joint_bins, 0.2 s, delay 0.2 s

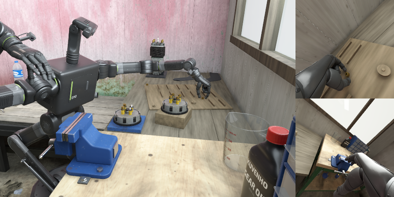R joints 163 91 -76 126 -80 103 -144, 329 -376 304, 35 0 -94, 94 1 35, 96, tips 15 -12 123, 21 106 124, 4 106 125, -13 107 122, -28 104 102. L joints 96 64 -69 65 74 -64 12, 644 543 26, 0 0 -100, -98 -21 0, 13, tips 15 -27 125, 15 -66 125, 6 -44 74, -10 -41 66, -21 -39 60. Torso joints 126. Base. Camera 1056 -906 541, -46 82 -34, 87 50 2

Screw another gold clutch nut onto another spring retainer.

128 128 128 128 128 128 128 255 128 128 128 128 128 128 128 128 128 128 128 128 128 128 128 128 128 128 128 128 128 128 15 128 122 128 128 132 128 128 128 128 128 128 128 128 128 128 128 128 128 128
